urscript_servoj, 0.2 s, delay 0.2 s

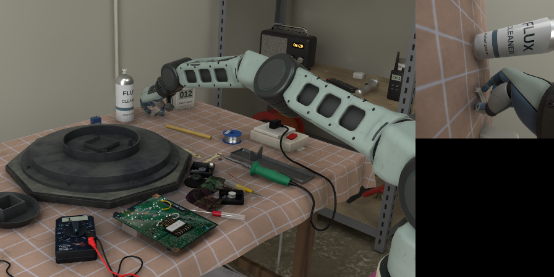R joints 23 81 35 28 -43 24 -40, 1242 -353 12, 28 -52 -81, 90 44 3, 16, tips 12 20 104, 13 59 105, 5 37 62, -8 34 55, -18 33 50. Camera 21 763 577, 62 -69 -37, -73 -68 4
servoj([0.4056, 1.4176, 0.6045, 0.4957, -0.7556, 0.4261, -0.6937])
rq_move(205)
set_thumb([0.012, 0.020, 0.104])
set_index([0.013, 0.059, 0.105])
set_middle([0.005, 0.037, 0.062])
set_ring([-0.008, 0.034, 0.055])
set_little([-0.018, 0.033, 0.050])

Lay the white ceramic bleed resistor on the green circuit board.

servoj([0.4065, 1.4197, 0.6030, 0.4981, -0.7559, 0.4213, -0.6926])
rq_move(206)
set_thumb([0.013, 0.019, 0.104])
set_index([0.013, 0.060, 0.105])
